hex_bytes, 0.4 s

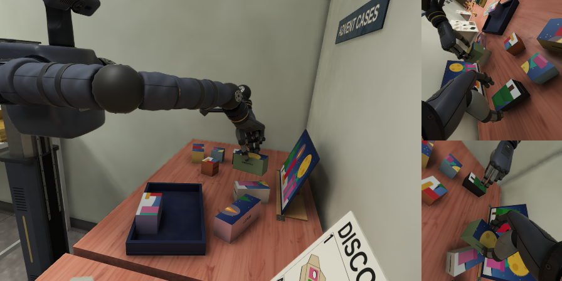R 149 282 763, 26 95 -16, 52 0 85, 46, tips 16 15 124, 23 76 126, 6 75 125, -10 41 57, -22 41 52. L 173 320 1008, 29 95 -6, 19 0 98, 67, tips 15 -6 124, 24 -87 126, 6 -88 125, -10 -40 66, -21 -39 59. Base. Camera 418, 2 31 95, 100 -7 0

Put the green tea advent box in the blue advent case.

83C37A7D48EC811B33AD87F981080B8008008008008008008078297E98008008008008008008008008004E3800800800800800800800800800800800800800800800800800800
